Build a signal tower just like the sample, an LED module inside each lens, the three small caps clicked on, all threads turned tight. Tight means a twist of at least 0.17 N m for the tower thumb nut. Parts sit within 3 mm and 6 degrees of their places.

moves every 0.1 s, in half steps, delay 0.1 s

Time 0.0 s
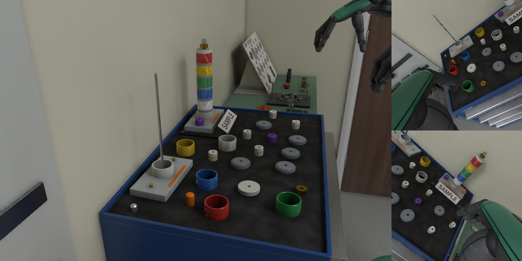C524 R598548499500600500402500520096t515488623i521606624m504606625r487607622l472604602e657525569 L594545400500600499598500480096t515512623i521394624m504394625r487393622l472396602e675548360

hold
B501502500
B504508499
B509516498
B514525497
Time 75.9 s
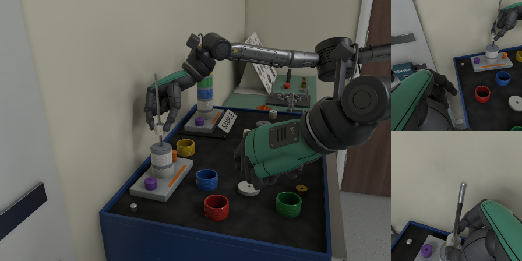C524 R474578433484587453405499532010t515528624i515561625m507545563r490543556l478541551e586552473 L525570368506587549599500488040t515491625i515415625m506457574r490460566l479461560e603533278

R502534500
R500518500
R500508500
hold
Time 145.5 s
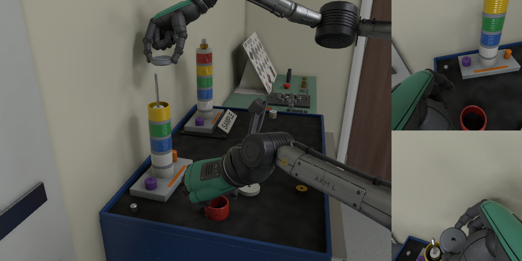C524 R478540442484587453405500532028t517517624i515576625m506545562r489543556l478542551e586531478 L502597391508587549599500485049t515497625i515410626m506456574r490460566l479461560e576553298

R496500484
R489502463
R488504455
R489506461
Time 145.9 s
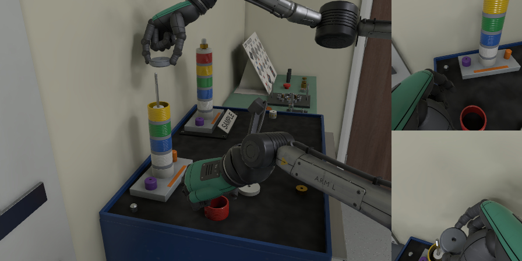C524 R477540437484587452405500532028t516517624i515576625m506545562r489543556l478542551e584530474 L502597391508587549599500485049t515497625i515410626m506456574r490460566l479461560e576553298

R493506475
R496506488
R500510498
R502514500
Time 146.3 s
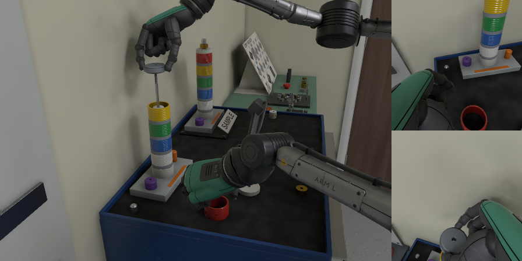C524 R475541433484587453405500532028t516517624i515576625m506545562r489543556l478542551e583530471 L502597390508587549599500485049t515497625i515410626m506456574r490460566l479461560e576553298

R502512500
hold
hold
R500502500t499516497
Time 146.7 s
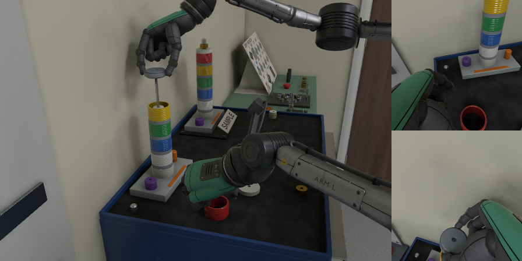C524 R475544433484587453405500532028t516517624i515576625m506545562r489543556l478542551e584531472 L502597391508587549599500485049t515497625i515410626m506456574r490460566l479461560e576553298

R500518500
R500536500
R500554502
R500564502
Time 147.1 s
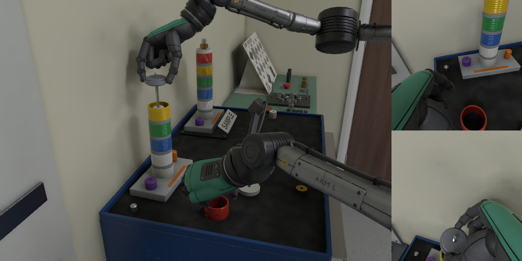C524 R475549432484587453405500532028t514517624i515576625m506545562r489543556l478542551e584534473 L502597391508587549599500485049t515497625i515410626m506456574r490460566l479461560e576553298

R500556502
R500540502
R502526502
R502516502
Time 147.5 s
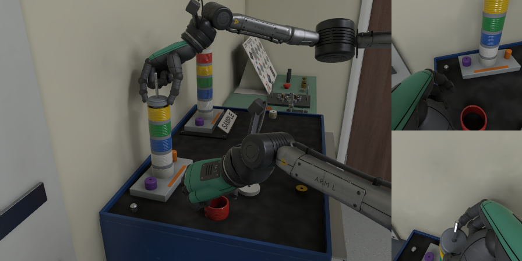C524 R475561433484587453405499532028t514517624i515576625m506545562r489543556l478542551e585541475 L502597390508587549599500485049t515497625i515410626m506456574r490460566l479461560e576553298

hold
hold
R500500500500500500500
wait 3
R500500500
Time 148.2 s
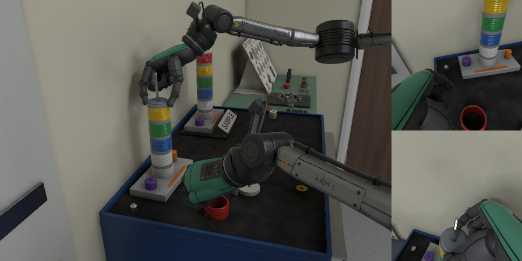C524 R475561433484586453405499532028t515517624i515576625m506545562r489543556l478542551e585541476 L502597391508587549599500485049t515497625i515410626m506456574r490460566l479461560e576553298

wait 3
R500502500500502500500t501512498i502488498
R500504500500506500500t500503500i500496500
R500504502500506500500t500499500i500501500
R500502500500506500500t500499500i500501500
